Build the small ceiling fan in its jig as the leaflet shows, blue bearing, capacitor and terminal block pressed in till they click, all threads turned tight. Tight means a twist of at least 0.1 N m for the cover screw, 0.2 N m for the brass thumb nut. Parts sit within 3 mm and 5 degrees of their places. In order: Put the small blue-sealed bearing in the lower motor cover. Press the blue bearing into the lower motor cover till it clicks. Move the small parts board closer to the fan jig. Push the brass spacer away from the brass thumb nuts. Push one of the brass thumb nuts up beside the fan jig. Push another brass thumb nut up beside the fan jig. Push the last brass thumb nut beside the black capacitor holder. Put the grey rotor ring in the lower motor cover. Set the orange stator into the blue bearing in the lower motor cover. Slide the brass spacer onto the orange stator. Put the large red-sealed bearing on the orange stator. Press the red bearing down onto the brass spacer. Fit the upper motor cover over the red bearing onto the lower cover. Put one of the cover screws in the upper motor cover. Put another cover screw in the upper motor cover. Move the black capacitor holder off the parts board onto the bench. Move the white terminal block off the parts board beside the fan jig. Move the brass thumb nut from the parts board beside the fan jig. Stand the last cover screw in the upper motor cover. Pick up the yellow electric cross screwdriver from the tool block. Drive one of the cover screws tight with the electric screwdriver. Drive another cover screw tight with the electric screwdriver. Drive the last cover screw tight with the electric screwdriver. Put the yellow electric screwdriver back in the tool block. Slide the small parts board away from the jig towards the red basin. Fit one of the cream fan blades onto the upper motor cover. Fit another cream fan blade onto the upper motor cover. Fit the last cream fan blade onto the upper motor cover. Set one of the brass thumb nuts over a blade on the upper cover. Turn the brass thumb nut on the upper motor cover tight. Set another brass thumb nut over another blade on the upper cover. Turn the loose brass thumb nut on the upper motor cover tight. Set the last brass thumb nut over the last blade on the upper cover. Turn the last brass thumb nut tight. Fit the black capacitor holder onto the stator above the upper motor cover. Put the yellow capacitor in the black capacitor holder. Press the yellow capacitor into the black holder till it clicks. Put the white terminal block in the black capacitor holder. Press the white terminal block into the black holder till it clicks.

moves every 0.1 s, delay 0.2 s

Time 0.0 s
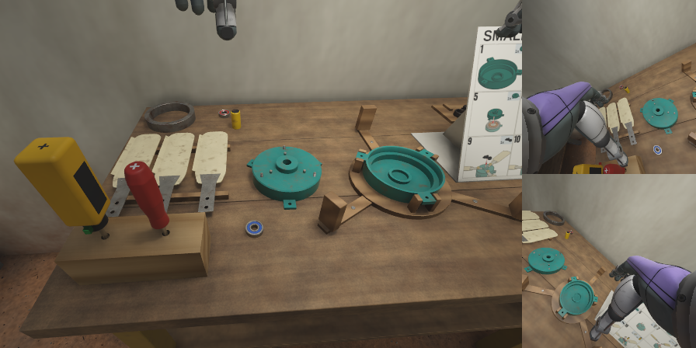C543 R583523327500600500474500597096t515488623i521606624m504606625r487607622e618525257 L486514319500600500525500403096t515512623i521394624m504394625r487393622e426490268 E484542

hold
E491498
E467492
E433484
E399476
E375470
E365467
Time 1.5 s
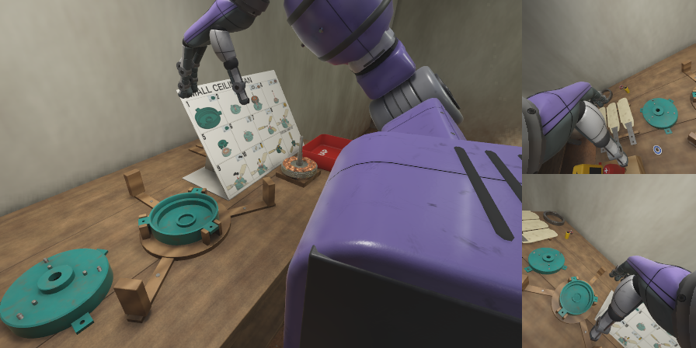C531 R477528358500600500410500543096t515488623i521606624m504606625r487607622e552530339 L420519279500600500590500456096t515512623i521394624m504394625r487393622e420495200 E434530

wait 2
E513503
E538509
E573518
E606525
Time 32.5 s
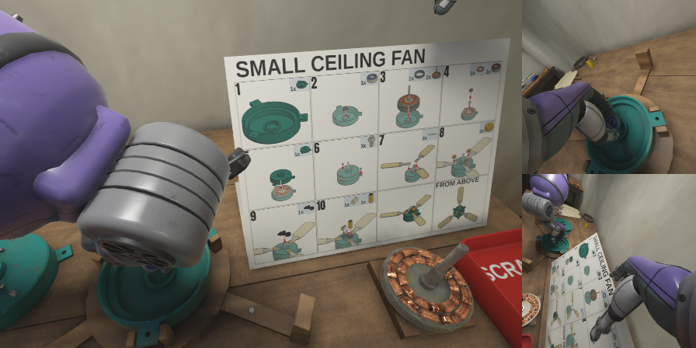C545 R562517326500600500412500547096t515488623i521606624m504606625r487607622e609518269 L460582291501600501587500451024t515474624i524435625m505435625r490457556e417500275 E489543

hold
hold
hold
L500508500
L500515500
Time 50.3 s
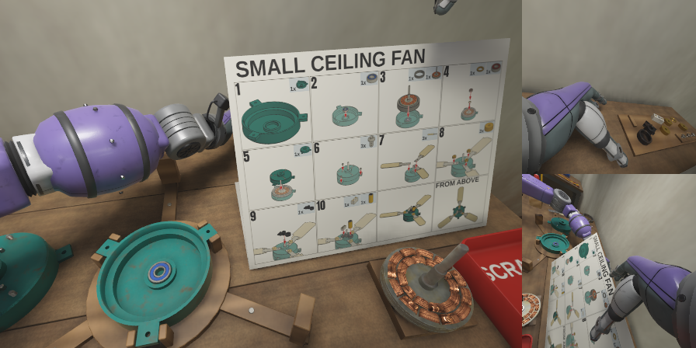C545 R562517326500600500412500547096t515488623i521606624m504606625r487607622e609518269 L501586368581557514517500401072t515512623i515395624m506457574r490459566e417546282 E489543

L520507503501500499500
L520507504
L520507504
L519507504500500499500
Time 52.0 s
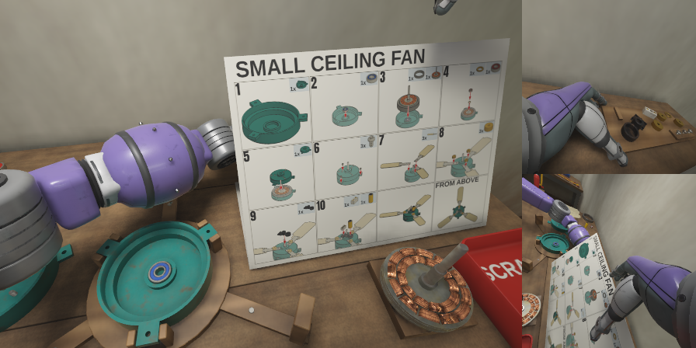C545 R562517326500600500412500547096t515488623i521606624m504606625r487607622e609518269 L516593370582556515517501401068t515511624i515399625m506457574r490460566e431555285 E489543

Lt500490502i500512502m500500498r500500499
Lt500483504i500519503m500500497r500500497
Lt500481504i500520503m500500497
Lt500480503i500521502m500500497r500500497
Lm500500497r500500497
Lm500500497
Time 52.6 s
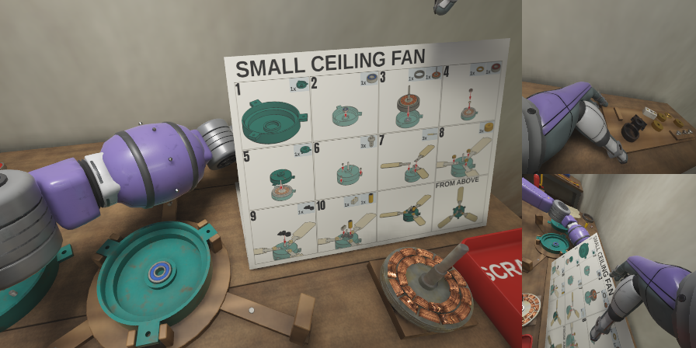C545 R562517326500600500412500547096t515488623i521606624m504606625r487607622e609518269 L516593371582556515517501401061t516507625i516405626m507457572r490460563e431555285 E489543

Lt497489501m500500497r500500497
L498504499m500500497r500499497
L495504499500500502500m500500497
L491503499
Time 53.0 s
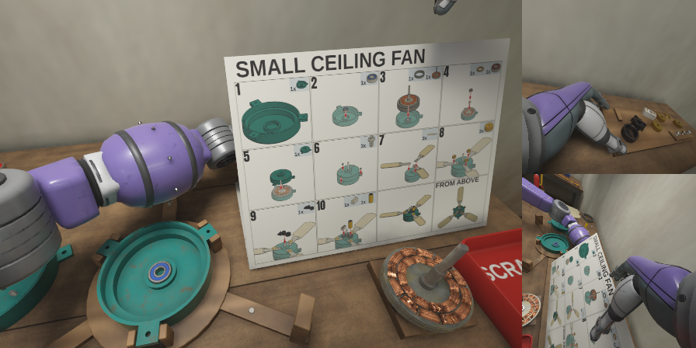C545 R562517326500600500412500547096t515488623i521606624m504606625r487607622e609518269 L516593371582555514517501401051t518499626i517409627m507457568r490460560e431555285 E489543

L488503499499500503500m500500497r500499498
L485502499498499504500e491489500
L482502499498499506500
L480502499498500507500m500498499r500499499
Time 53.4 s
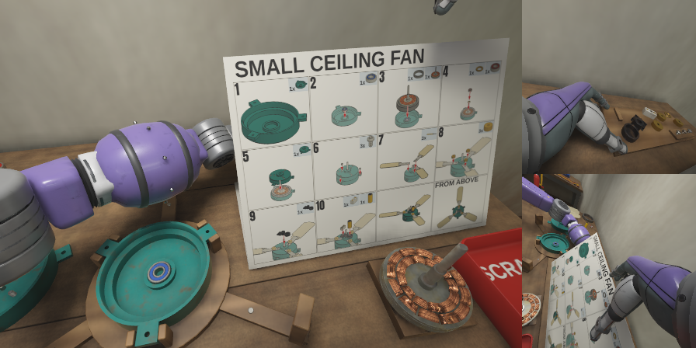C545 R562517326500600500412500547096t515488623i521606624m504606625r487607622e609518269 L514593370581557514516501401051t519499626i517409627m507457565r490458557e429554285 E489543

L479502499498500508500
L479501499498499508500
L478501499498499508500
L479502499498500507500
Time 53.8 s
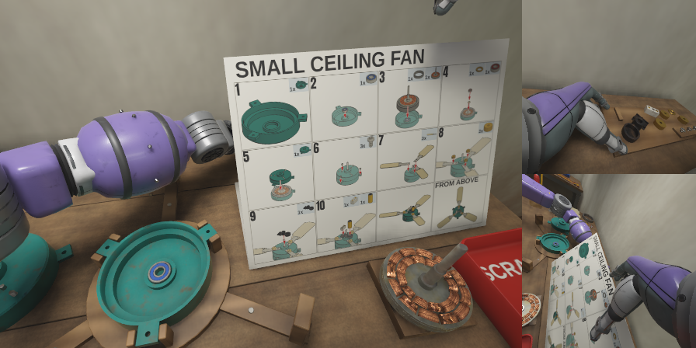C545 R562517326500600500412500547096t515488623i521606624m504606625r487607622e609518269 L507593370576563513516501401052t519500626i517410627m507455563r490457555e425548285 E489543

L483502499499500506500
L487502499499499505500
hold
hold
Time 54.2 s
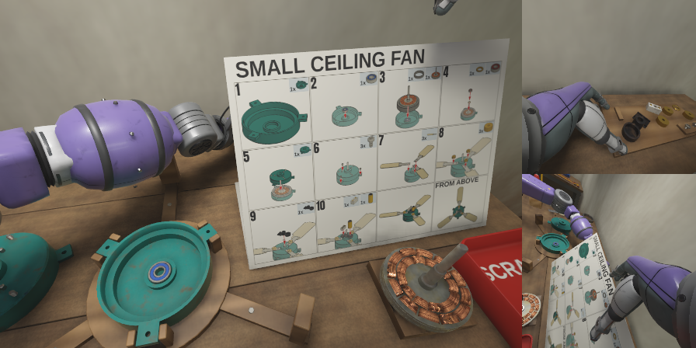C545 R562517326500600500412500547096t515488623i521606624m504606625r487607622e609518269 L500593369570570512516501401053t519500626i517410627m507455563r490457555e422544285 E489543

hold
E509501
E532506
E563512
E589517
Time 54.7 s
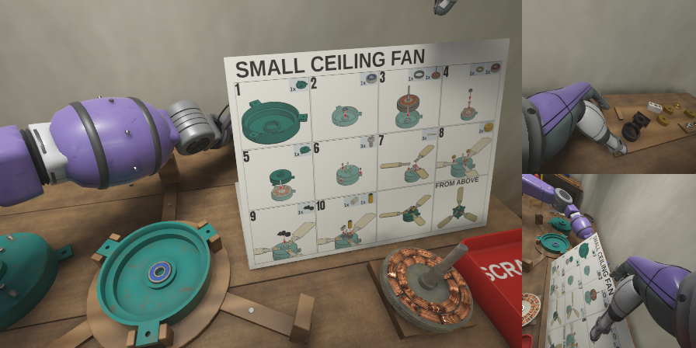C545 R563517325500600500412500547096t515488623i521606624m504606625r487607622e609518268 L500593369569571512516501401053t519500626i517410627m507455563r490457555e421543285 E489543

E597518
E582516
hold
L497503502
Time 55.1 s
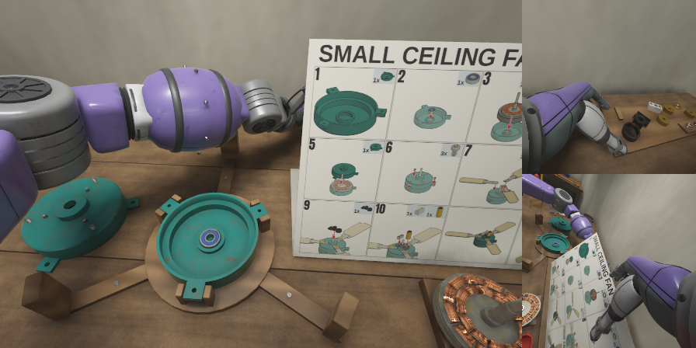C548 R589516301500600500430500572096t515488623i521606624m504606625r487607622e616517233 L542591362569571491486501401053t519500626i517410627m507455563r490457555e442542305 E507547

Le500496500
hold
hold
hold
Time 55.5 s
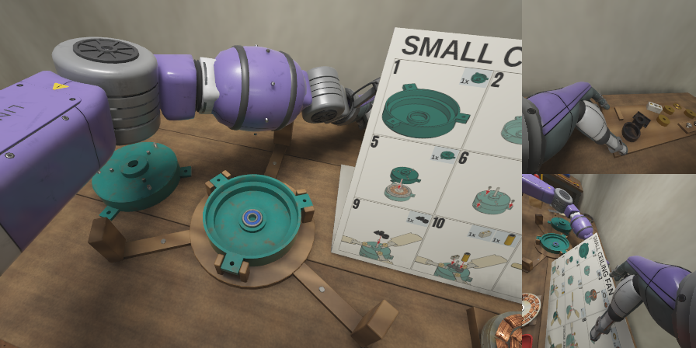C550 R600515284500600500444500583096t515488623i521606624m504606625r487607622e615516212 L564591352567571479469501405053t519500626i517410627m507455563r490457555e456541313 E517549

hold
L492502504500500503500
L486502508501500506500
L479502511502500508500
L475501513503499510500
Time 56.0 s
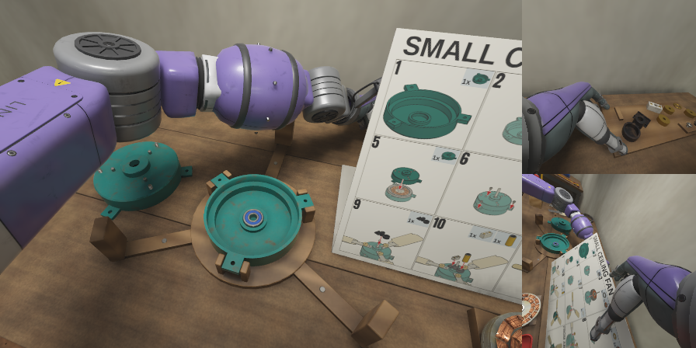C550 R600515284500600500444500583096t515488623i521606624m504606625r487607622e615516212 L564591352566572479469501405053t519500626i517410627m507455563r490457555e456540314 E517549

L472501515504499512500
L472501515504500513500
L471501515503500513500e493485501
L470502515503499512500e491484500
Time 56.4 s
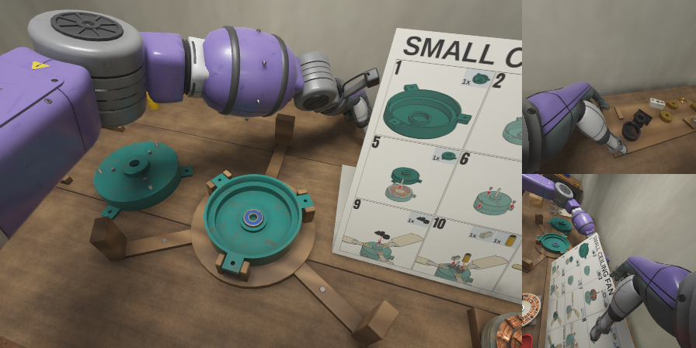C550 R600515284500600500444500583096t515488623i521606624m504606625r487607622e615516212 L556591357557580482469501405053t519500626i517410627m507455563r490457555e453535314 E517549

L469502514503499512500
L469502513503500512500
L465502514503500511500
L462502514503499511500
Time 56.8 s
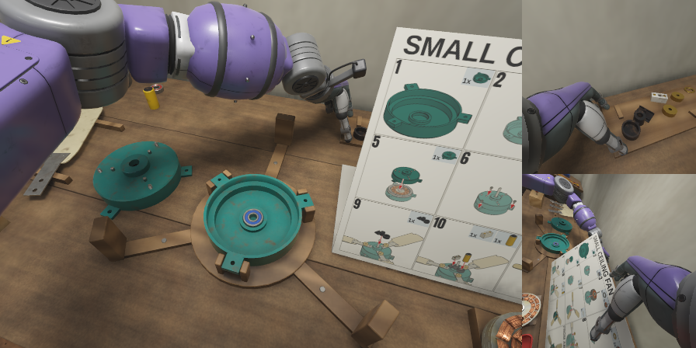C550 R600515284500600500444500583096t515488623i521606624m504606625r487607622e615516212 L545590363544589486469501405053t519500626i517410627m507455563r490457555e450529315 E517549

L460502513503499511500e484490499
L460502512503500510500e482490498
L459502513502500509500e480492497
L459503513502500507500e479495497
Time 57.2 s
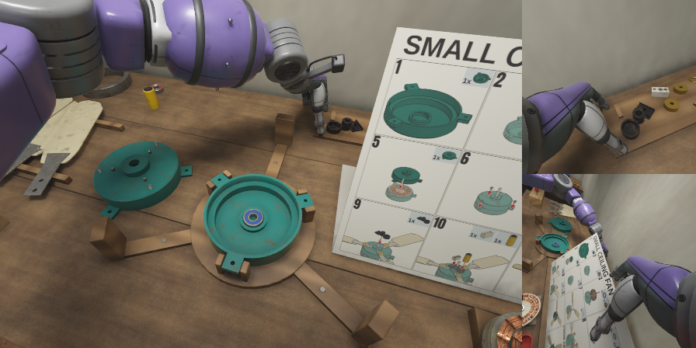C550 R600515284500600500444500583096t515488623i521606624m504606625r487607622e615516212 L531590368531595491469501405053t519500626i517410627m507455563r490457555e444525314 E517549

L458503512501500505500
L458503512501500504500
L458503512
L458503512
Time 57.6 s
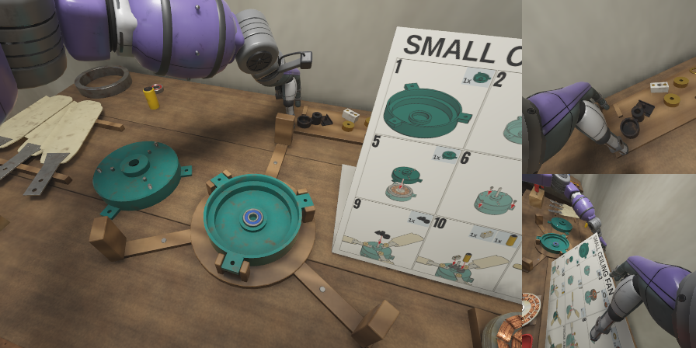C550 R600515284500600500444500583096t515488623i521606624m504606625r487607622e615516212 L515590373522597493469501405053t520500626i516410627m507455563r490457555e435523313 E517549

L458503512500500503500
L458503512e479500493
L458503512501500503500e480500493
L458503512e480503493
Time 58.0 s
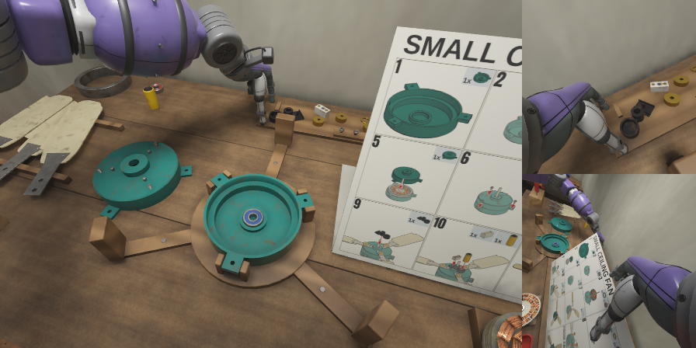C550 R600515284500600500444500583096t515488623i521606624m504606625r487607622e615516212 L499590378520598494469501405053t520500626i516410627m507455563r490457555e425524311 E517549

L458503512e482505494
L458503512500499502500e484504494
L457503513501499503500e485505494
L459503512e486506494
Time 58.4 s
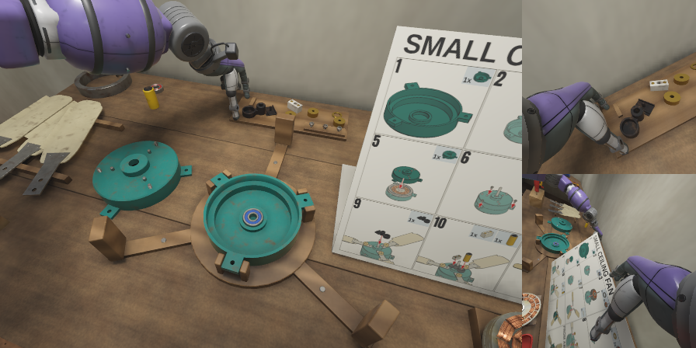C550 R600515284500600500444500583096t515488623i521606624m504606625r487607622e615516212 L484590383518598495469501405053t521500626i516410627m507455563r490457555e418525309 E517549

L458503512500500502500e487504493
L458503511500500502500
L458504511501500503500
L459504511
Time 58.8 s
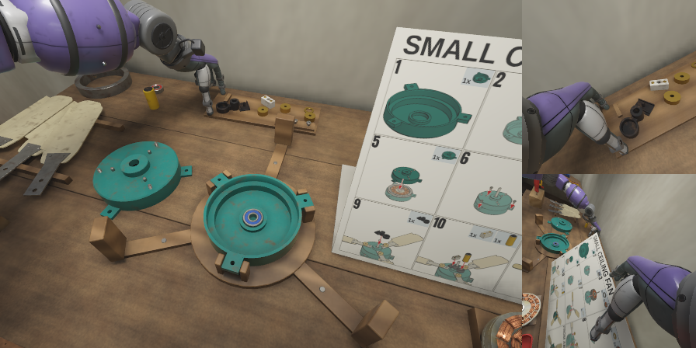C550 R600515284500600500444500583096t515488623i521606624m504606625r487607622e615516212 L468590388516599495469501405053t520500626i516410627m507455563r490457555e412526306 E517549

L462504511
L465504510500500502500
L474504507
L480504505
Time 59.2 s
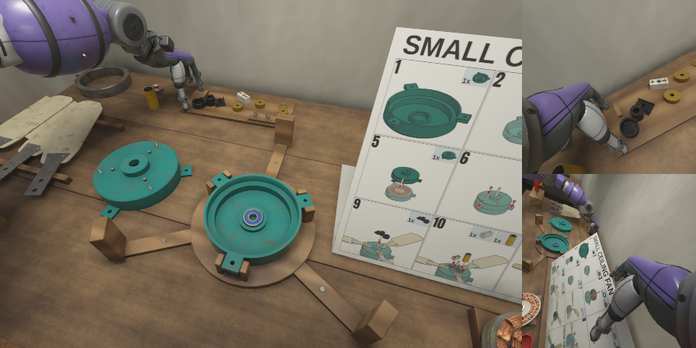C550 R600515284500600500444500583096t515488623i521606624m504606625r487607622e615516212 L453590393514599496469501405053t521500626i516410627m507455563r490457555e409529305 E517549

L488504502
hold
L495504500
hold
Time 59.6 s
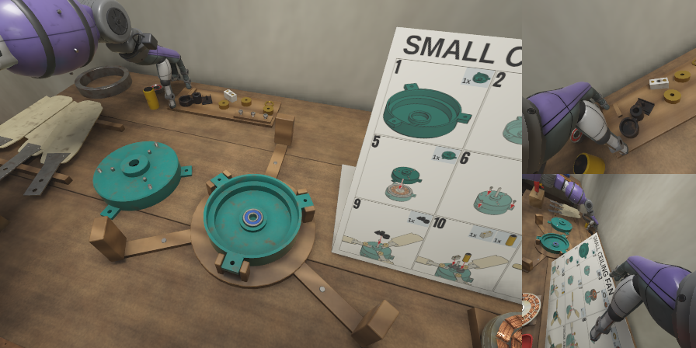C550 R600515284500600500444500583096t515488623i521606624m504606625r487607622e615516212 L446590395513599496469501405053t520500626i516410627m507455563r490457555e409531305 E517549

L496503500
L498501500
L500497500
L501490500
L501482500501500501500
L502477497501497501500e495484496
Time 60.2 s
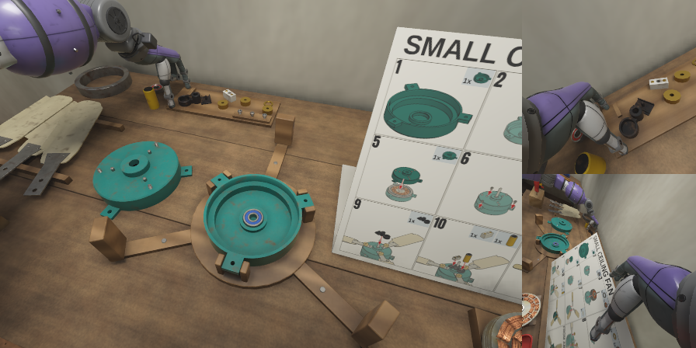C550 R600515284500600500444500583096t515488623i521606624m504606625r487607622e615516212 L446590395513599496469500405053t519500626i515410627m507455563r490457555e409531304 E517549

L504476493500493502500e493479493
L507482488500488503500
L510488484500485503500
L511493483500483503500
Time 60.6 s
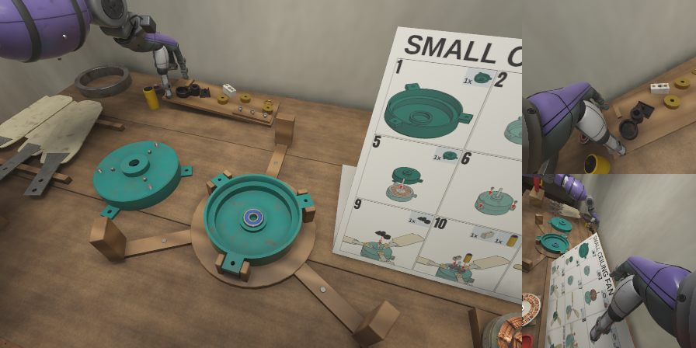C550 R600515284500600500444500583096t515488623i521606624m504606625r487607622e615516212 L447582394511599497474500403053t516500626i515410627m507455563r490457555e407525303 E517549

L511494483499482503500
L510494483499482503500
L510494483499481504500
L510494484500482504500
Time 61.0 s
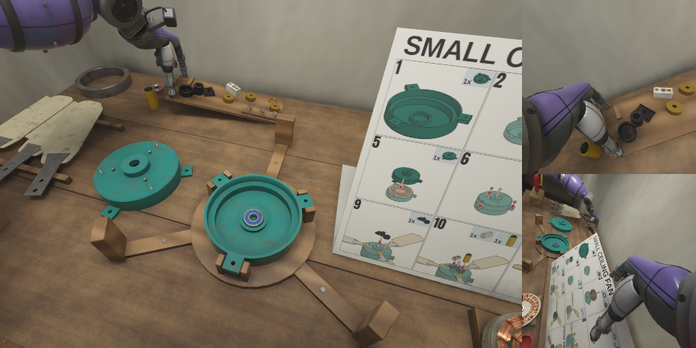C550 R600515284500600500444500583096t515488623i521606624m504606625r487607622e615516212 L450578387507600499496500400053t511500626i516410627m507455563r490457555e404519301 E517549

L510494485500483503500
L507496489500487502500
L505496493500490502500
L502498496
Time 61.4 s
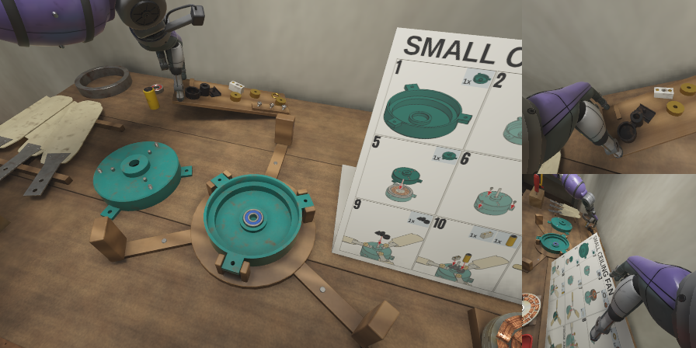C550 R600515284500600500444500583096t515488623i521606624m504606625r487607622e615516212 L454576380502600501520500402053t510500626i517410627m507455563r490457555e406515301 E517549

hold
hold
hold
R500498500 L500498501e500507502
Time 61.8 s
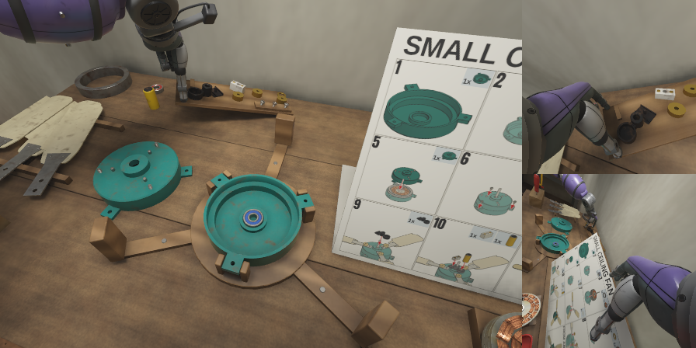C550 R600515284500600500444500583096t515488623i521606624m504606625r487607622e615516212 L455575378500600501528501404053t510500626i517411627m507455563r490457555e407514302 E517549

R500493499e500500506 L500492500e498513502
R499485499e500498512 L500485500e497513501
R500478500e499492513 L500478500e498507500
R500473500e498486513 L499473500e500501500
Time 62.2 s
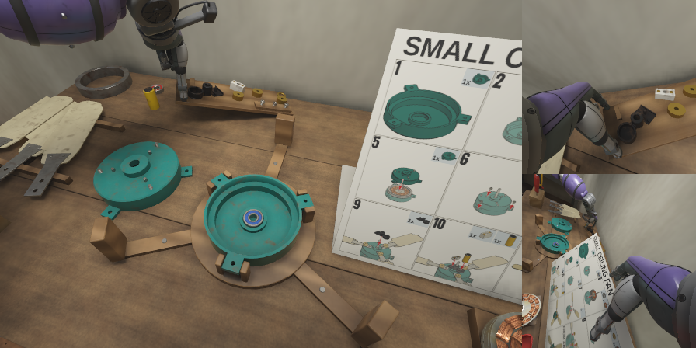C550 R600514284500600500444500583096t515488623i521606624m504606625r487607622e615516213 L456574378500600501528501404053t510500626i517411627m507455563r490457555e407517302 E517549

R500473499500500500500e497484512 L499472500e502497500
R500474500e497483511 L500473501e503494500
R500475500e497483509 L501475500e504492500
R500478500e497483506 L501478500t501494500i500504500e503491499
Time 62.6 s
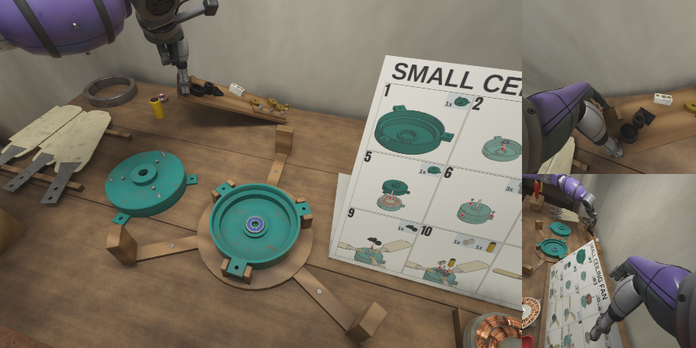C550 R601513285500600500444499583096t515488623i521606624m504606625r487607622e615520220 L456572380500600501528501404053t512501626i516411627m507455563r490457555e407527304 E517549

R500479500e497483506 L500479500t500506497i499490498m500501509r500502508e503491499
R500504500e501500495 L500504500t500513497i499483498e499498499
Re502511497 Lt500515498i500483499e497505500
Li500491499m500501505r500501505
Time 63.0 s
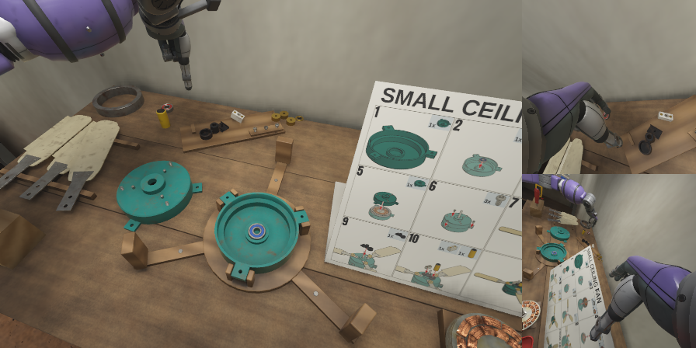C550 R602512287500600500444499583096t515488623i521606624m504606625r487607622e614522225 L457571382500600501529501404035t515488627i516421627m507455564r490458557e409533306 E517549

hold
hold
hold
B500502500
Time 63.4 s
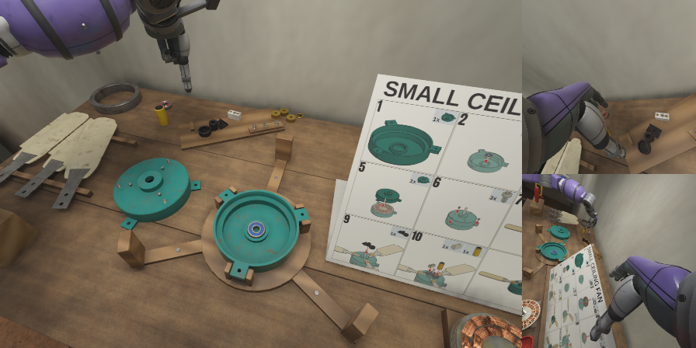C550 R601512287500600500444500583096t515488623i521606624m504606625r487607622e614521224 L456571381500600501529501404057t515503625i515404625m507457574r490460566e408531305 E517549

B501505500
B501510500
B502514500
B502517500
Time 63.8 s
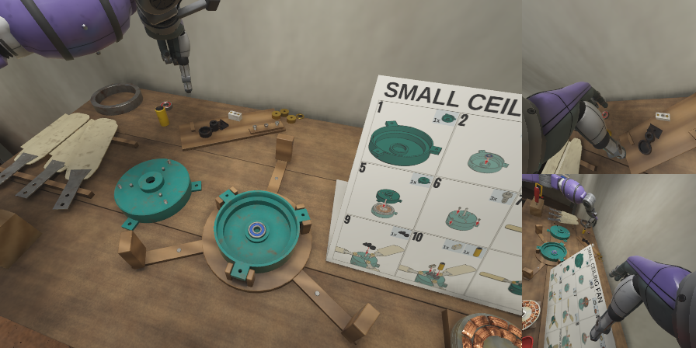C550 R601512287500600500444499583096t515488623i521606624m504606625r487607622e614521224 L456571381500600501529501404058t515503625i515404625m507457574r490460566e408531305 E517549

B502520500
B503524500
B503526499
B504530499
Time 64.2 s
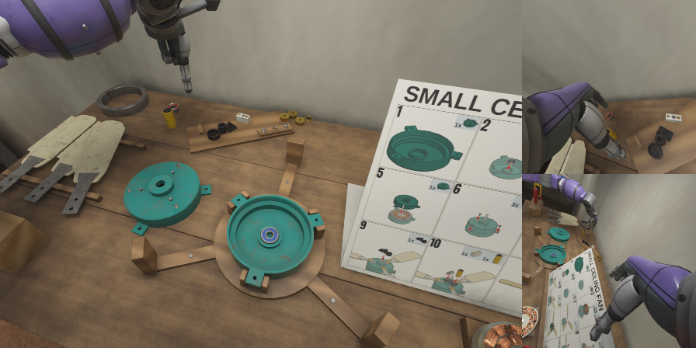C550 R601512287500600500444499583096t515488623i521606624m504606625r487607622e614521224 L456571381500600501529501404058t515503625i515404625m507457574r490460566e408531305 E517549

B504532500
B504535500
B504536500
B505538499
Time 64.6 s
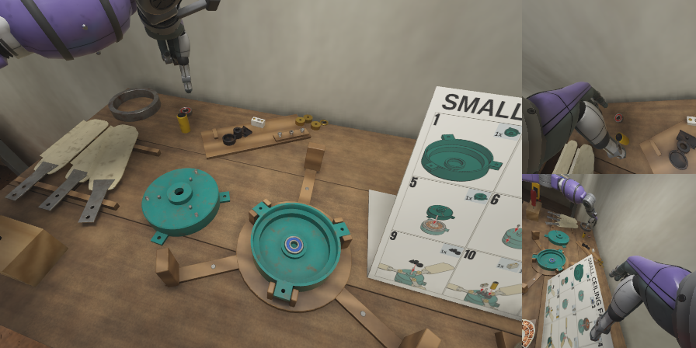C550 R601512287500600500444499583096t515488623i521606624m504606625r487607622e614521224 L456571381500600501529501404058t515503625i515404625m507457574r490460566e408531305 E517549

B505539500
B505540500
B505540500
B505540499
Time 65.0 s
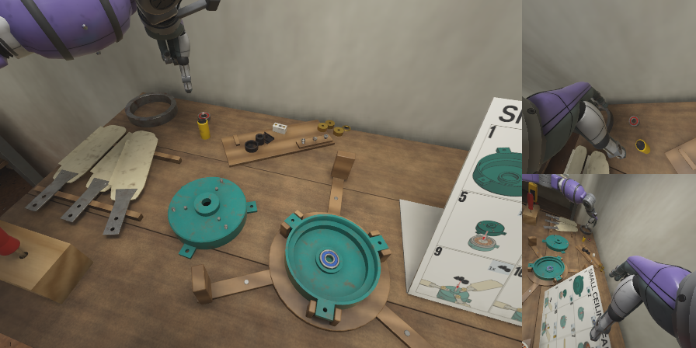C550 R601512287500600500444499583096t515488623i521606624m504606625r487607622e614521224 L456571381500600501529501404058t515503625i515404625m507457574r490460566e408531305 E517549

B505540499
B505539500
B505539500
B504538500
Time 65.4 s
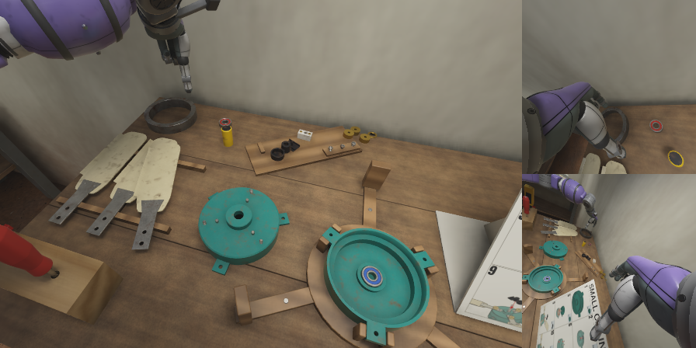C550 R601512287500600500444499583096t515488623i521606624m504606625r487607622e615521224 L456571381500600501529501404058t515503625i515404625m507457574r490460566e408531305 E517549

B504536499
B504533500
B504530500
B504529500
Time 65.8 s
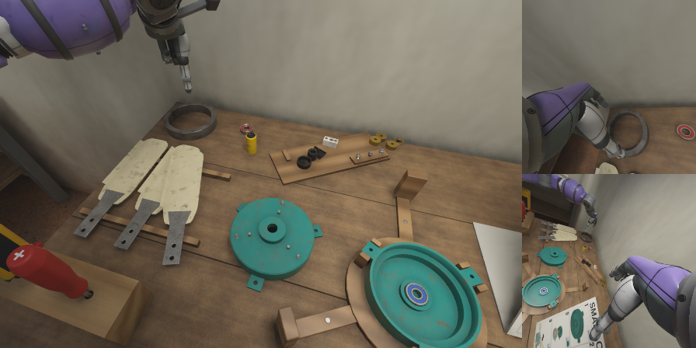C550 R601512287500600500444500583096t515488623i521606624m504606625r487607622e615521224 L456571381500600501529501404058t515503625i515404625m507457574r490460566e408531305 E517549

B503526499
B503523500
B502519500
B502515500
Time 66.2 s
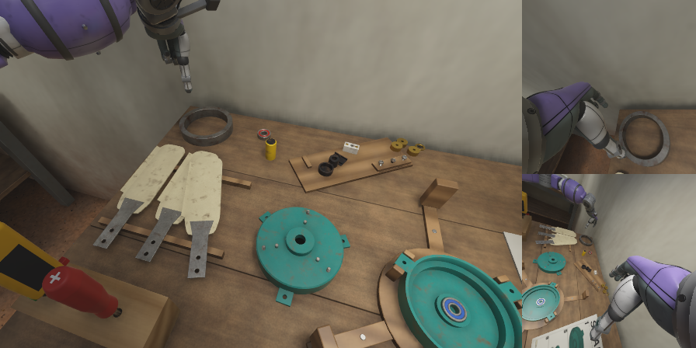C550 R601512287500600500444500583096t515488623i521606624m504606625r487607622e615521224 L456571381500600501529501404058t515503625i515404625m507457574r490460566e408531305 E517549

B501512500
B501509500
hold
hold
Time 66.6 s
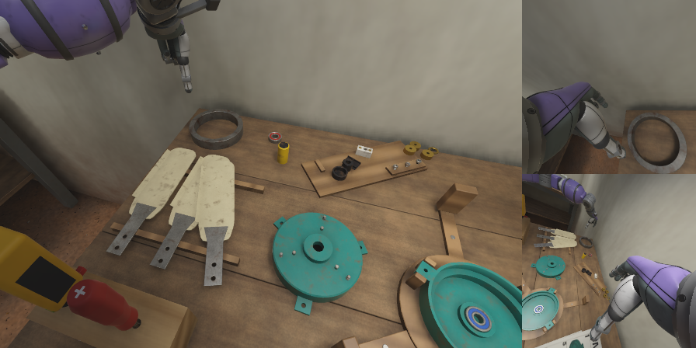C550 R601512287500600500444500583096t515488623i521606624m504606625r487607622e615521224 L456571381500600501529501404058t515503625i515404625m507457574r490460566e408531305 E517549

hold
hold
hold
hold
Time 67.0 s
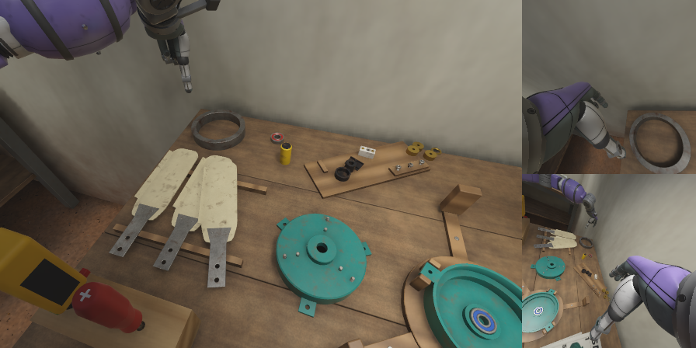C550 R601512287500600500444499583096t515488623i521606624m504606625r487607622e614521224 L456571381500600501529501404058t515503625i515404625m507457574r490460566e408531305 E517549

hold
hold
Rt505503501i500503499
Rt534524502i501513494m500508499r500503499
Rt557554489i503522488m500522495r499512496
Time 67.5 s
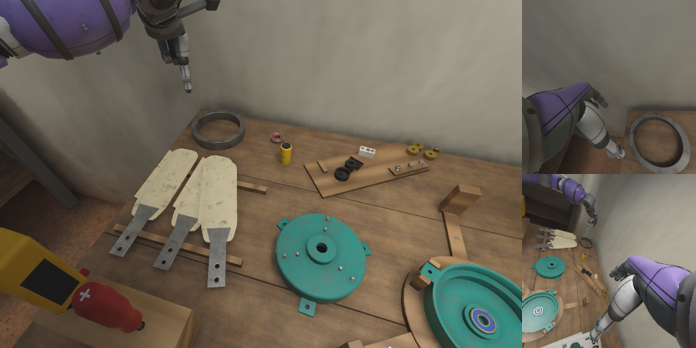C550 R601512287500600500444499583096t515488623i521606624m504606625r487607622e614521224 L456571381500600501529501404058t515503625i515404625m507457574r490460566e408531305 E517549

Rt552580469i505531477m500535486r497525488
Rt515588454i504525479m500531484r496527484
Rt485566462m501520486r497519486
Ri501506493m501510491r498510492
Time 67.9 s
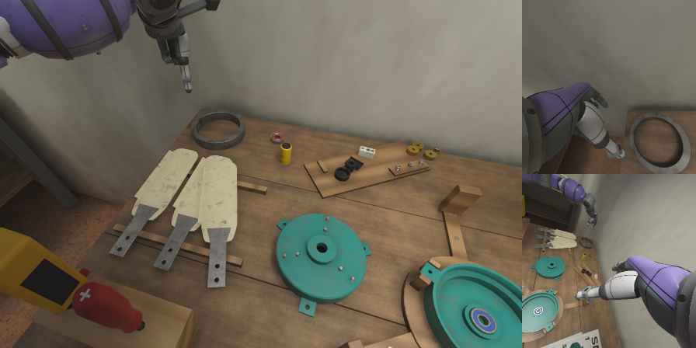C550 R601512287500600500444500583076t573537613i524627613m504629620r486620617e615521224 L456571381500600501529501404058t515503625i515404625m507457574r490460566e408531305 E517549

Rt490509496i501501499m500503497
Rt496497506i502497503m500481512r500492507
Rt492489513i503487511m500425517r503449519
Rt483484515i503482513m501396479r506407496
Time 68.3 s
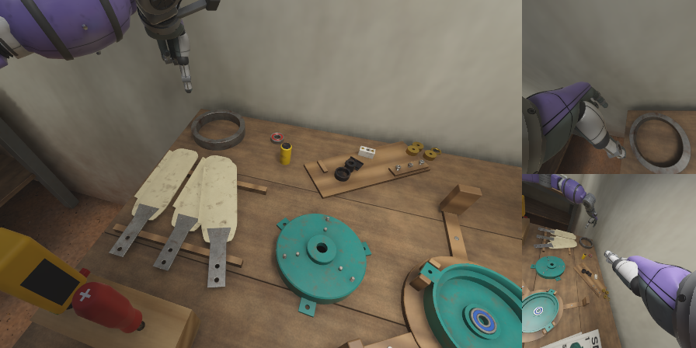C550 R601512287500600500444500583028t560601576i526639603m505649606r483640603e615521224 L456571381500600501529501404058t515503625i515404625m507457574r490460566e408531305 E517549

Rt475484512i501477513m501419445r506412450
Ri500485507m501466445r504451441
Rt490495502i500493502r501490463
Rt498498500i500496501m500500492
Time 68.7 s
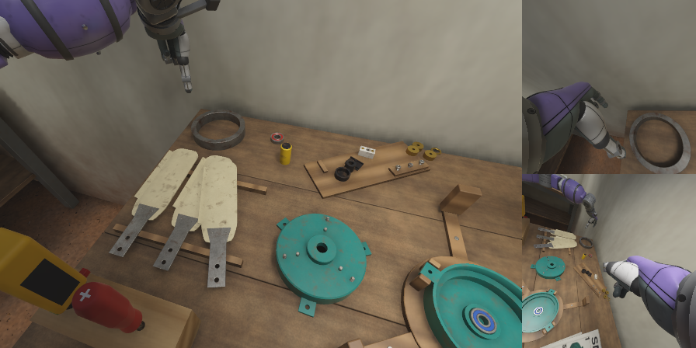C550 R601512287500600500444500583000t543586593i529617619m505544592r489547600e615521224 L456571381500600501529501404058t515503625i515404625m507457574r490460566e408531305 E517549

Rt499499500i501502498m500500497r500501494
Rt500498500i501504497 B500498500
Rt500499499i501505497 B501492500
Rt500499500i500504497 B502484501
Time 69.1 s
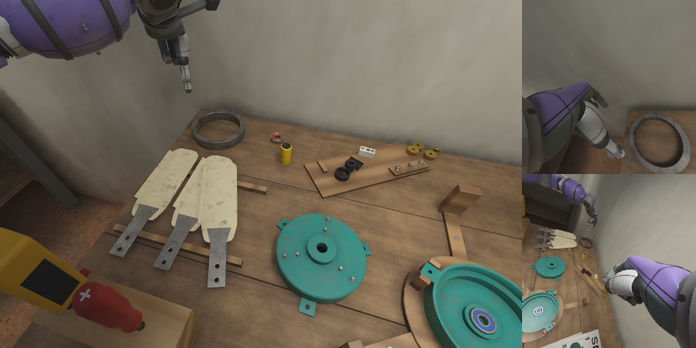C550 R601512287500600500444500583000t533580596i528604625m506540565r490537562e615521224 L456571381500600501529501404058t515503625i515404625m507457574r490460566e408531305 E517549

Rt500499499i500504497 B502477501
Ri500504497 B502471501
Ri501504497 B503468501
Ri501504497 B503468502
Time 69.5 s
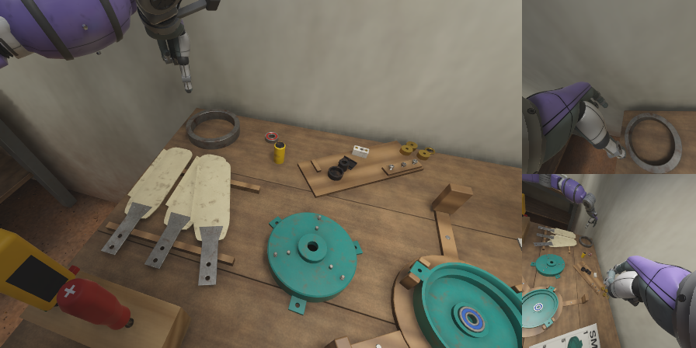C550 R601512287500600500444500583000t533578595i528606624m506540564r490538558e615521224 L456571381501600501529501404058t515503625i515404625m507457574r490460566e409531305 E517549

Ri501504497 B503471502
Ri501504497 B502476501
Ri500504497 B502483500
Ri500504497 B501492500
